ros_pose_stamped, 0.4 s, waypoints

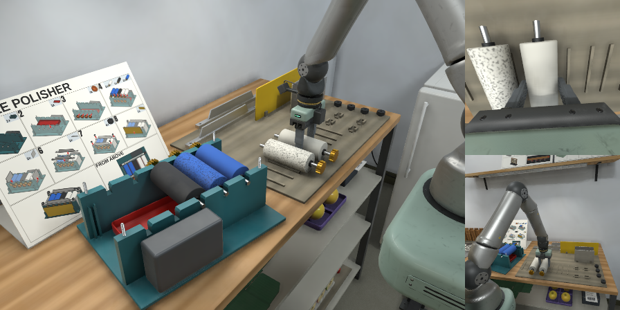R 466 -162 863, 0 0 -100, 0 -100 0, 55. Base. Camera 35 725 1408, 53 -67 -52, -79 -61 0
pose: {position: {x: 0.4665, y: -0.1618, z: 0.8626}, orientation: {x: -1.000, y: 0.002, z: 0.000, w: 0.002}}
gripper: {position: 0.0554}
base: {forward: 0.0000, left: 0.0000, turn_left: 0.000}

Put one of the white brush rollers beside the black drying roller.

pose: {position: {x: 0.4665, y: -0.1617, z: 0.8766}, orientation: {x: -1.000, y: -0.007, z: 0.004, w: 0.000}}
gripper: {position: 0.0454}
